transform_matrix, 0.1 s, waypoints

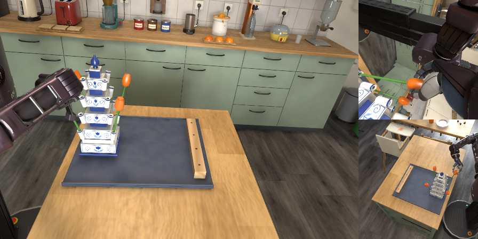R 262 -145 1144, 37 79 -48, -92 38 -8, 25, tips 13 21 104, 20 59 105, 5 60 105, -9 36 47, -18 35 43. Base. Camera 294 -925 1534, 37 76 -54, 92 -38 9
matrix: -0.121 -0.921 0.371 0.262 -0.473 0.382 0.794 -0.145 -0.873 -0.079 -0.481 1.144; gripper: 0.025; thumb: 0.013 0.021 0.104; index: 0.020 0.059 0.105; middle: 0.005 0.060 0.105; ring: -0.009 0.036 0.047; little: -0.018 0.035 0.043
base: 0.000 0.000 0.000

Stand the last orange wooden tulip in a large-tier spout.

matrix: -0.121 -0.921 0.371 0.262 -0.473 0.382 0.794 -0.145 -0.872 -0.079 -0.482 1.140; gripper: 0.011; thumb: 0.014 0.036 0.100; index: 0.019 0.051 0.103; middle: 0.005 0.052 0.102; ring: -0.008 0.035 0.047
base: 0.000 0.000 0.001
